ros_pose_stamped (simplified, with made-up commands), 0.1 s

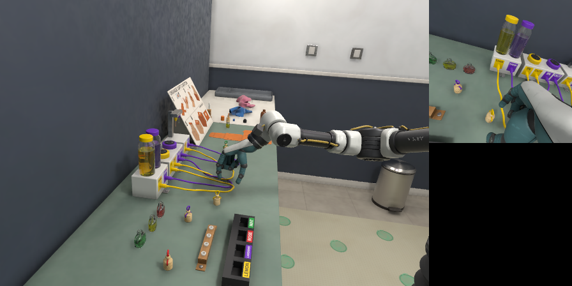R 511 -527 105, 17 28 -94, 86 -52 0, 31, tips 15 15 125, 15 79 126, 6 43 74, -10 40 66, -21 39 59. Base. Camera 672 343 573, -11 -92 -37, -99 10 5
pose: {position: {x: 0.5115, y: -0.5269, z: 0.1052}, orientation: {x: -0.858, y: -0.486, z: -0.146, w: 0.081}}
gripper: {position: 0.0312}
thumb: {thumb_x: 0.0148, thumb_y: 0.0150, thumb_z: 0.1249}
index: {index_x: 0.0149, index_y: 0.0790, index_z: 0.1256}
middle: {middle_x: 0.0062, middle_y: 0.0433, middle_z: 0.0744}
ring: {ring_x: -0.0102, ring_y: 0.0399, ring_z: 0.0660}
little: {little_x: -0.0214, little_y: 0.0395, little_z: 0.0591}
base: {forward: 0.0000, left: 0.0000, turn_left: 0.000}

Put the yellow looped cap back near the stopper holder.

pose: {position: {x: 0.4988, y: -0.5173, z: 0.1122}, orientation: {x: -0.857, y: -0.486, z: -0.148, w: 0.084}}
gripper: {position: 0.0419}
thumb: {thumb_x: 0.0148, thumb_y: 0.0076, thumb_z: 0.1243}
index: {index_x: 0.0148, index_y: 0.0857, index_z: 0.1257}
middle: {middle_x: 0.0061, middle_y: 0.0440, middle_z: 0.0746}
ring: {ring_x: -0.0103, ring_y: 0.0402, ring_z: 0.0655}
little: {little_x: -0.0218, little_y: 0.0395, little_z: 0.0584}
base: {forward: -0.0002, left: 0.0000, turn_left: 0.000}
